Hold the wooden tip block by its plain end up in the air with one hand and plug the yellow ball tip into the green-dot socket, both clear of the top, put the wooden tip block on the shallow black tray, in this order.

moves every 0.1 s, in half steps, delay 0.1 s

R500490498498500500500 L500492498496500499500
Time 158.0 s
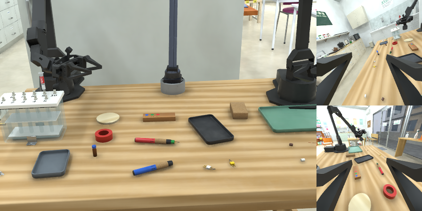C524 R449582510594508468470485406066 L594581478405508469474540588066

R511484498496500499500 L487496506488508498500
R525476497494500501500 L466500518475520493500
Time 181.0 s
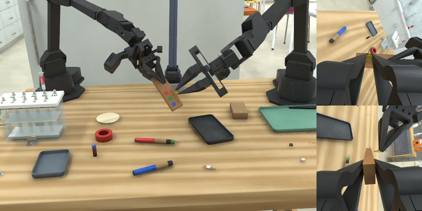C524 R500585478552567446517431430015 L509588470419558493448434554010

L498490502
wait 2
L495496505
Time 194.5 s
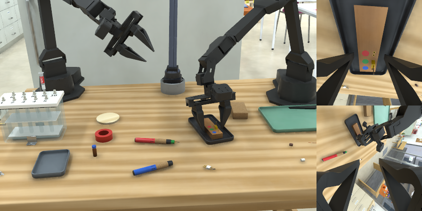C524 R491568495574561472565424504037 L538625488509595471597498526058

L480346520
L483352523
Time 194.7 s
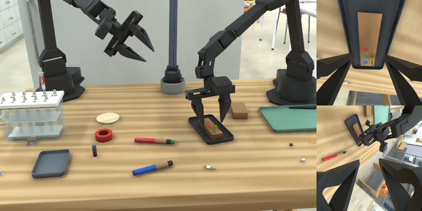C524 R491568495574561472565424504037 L536616489509595471596499526058

L486376520
L487402516
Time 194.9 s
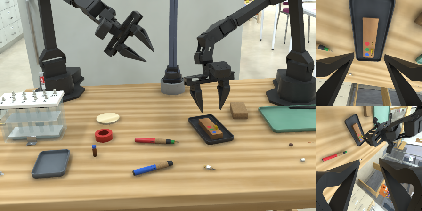C524 R491568495574561472565424504037 L536606491508595471596500526058

L490428508
L491446504
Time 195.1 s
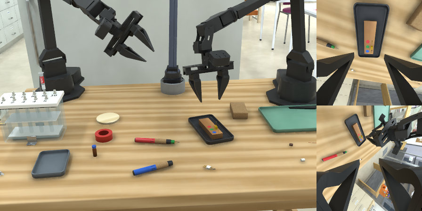C524 R491568495574561472565424504037 L535601492508595471596500527058

hold
hold
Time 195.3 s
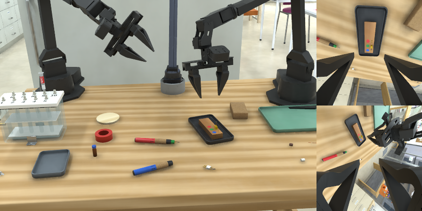C524 R491568495574561472565424504037 L535600493509595471596500527058

L494468501496500509500
hold
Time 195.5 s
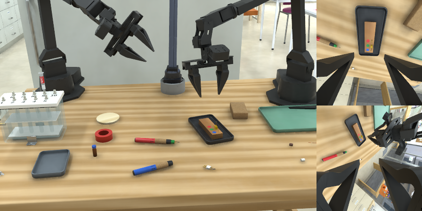C524 R491568495574561472565424504037 L535599493509595471596500527058

hold
hold
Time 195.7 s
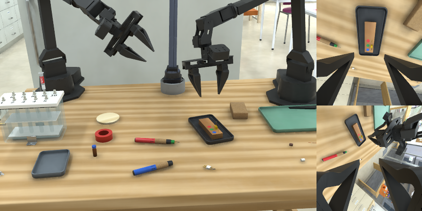C524 R491568495574561472565424504037 L535599493508595471596500527058

hold
hold
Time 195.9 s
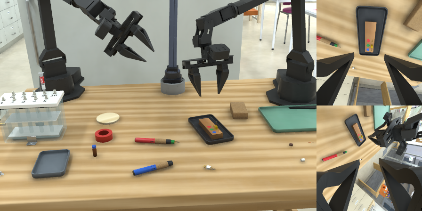C524 R491568495574561472565424504037 L535599493508595471596500527058

hold
hold
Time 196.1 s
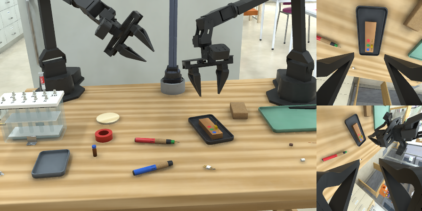C524 R491568495574561472565424504037 L535599493508595471596500527058

hold
hold
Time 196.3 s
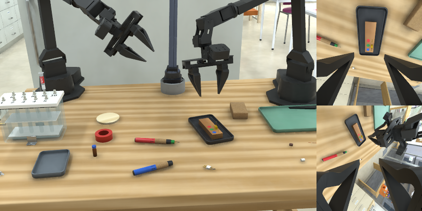C524 R491568495574561472565424504037 L535599493508595471596500527058

hold
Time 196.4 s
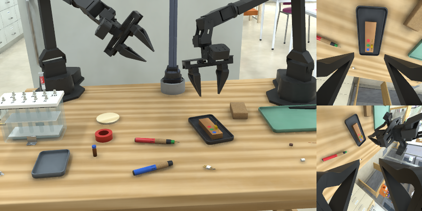C524 R491568495574561472565424504037 L535599493508595471596500527058

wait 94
L494476499497500505500
hold
hold
hold
hold
hold
L494476499
hold
hold
hold
hold
hold
hold
hold
hold
hold
hold
hold
hold
hold
hold
hold
hold
hold
hold
hold
hold
hold
hold
hold
hold
hold
hold
hold
hold
hold
hold
hold
hold
hold
hold
hold
hold
hold
hold
hold
hold
hold
done
